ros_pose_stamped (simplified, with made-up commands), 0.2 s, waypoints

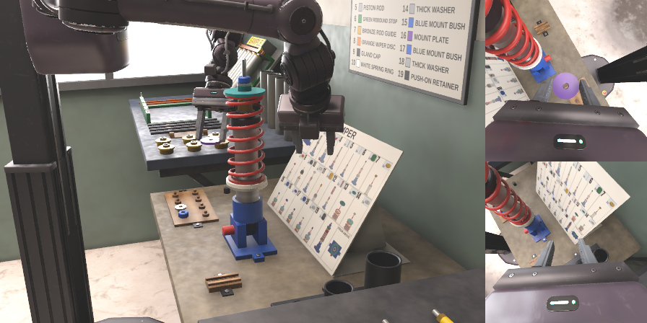R 543 -316 301, 15 57 -81, 97 -25 0, 47. L 327 -7 242, -16 -47 -87, -95 33 0, 53. Base. Camera 409 -1225 575, 0 95 -31, 100 -1 -3
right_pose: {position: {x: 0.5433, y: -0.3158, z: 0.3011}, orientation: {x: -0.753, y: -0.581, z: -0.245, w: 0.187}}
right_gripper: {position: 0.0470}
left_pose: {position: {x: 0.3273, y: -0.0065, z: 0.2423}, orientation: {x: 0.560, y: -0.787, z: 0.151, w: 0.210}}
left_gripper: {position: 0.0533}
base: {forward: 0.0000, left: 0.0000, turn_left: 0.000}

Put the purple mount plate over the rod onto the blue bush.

right_pose: {position: {x: 0.5434, y: -0.3160, z: 0.3008}, orientation: {x: -0.753, y: -0.581, z: -0.245, w: 0.187}}
left_pose: {position: {x: 0.3355, y: -0.0173, z: 0.2907}, orientation: {x: 0.577, y: -0.774, z: 0.155, w: 0.207}}
left_gripper: {position: 0.0413}
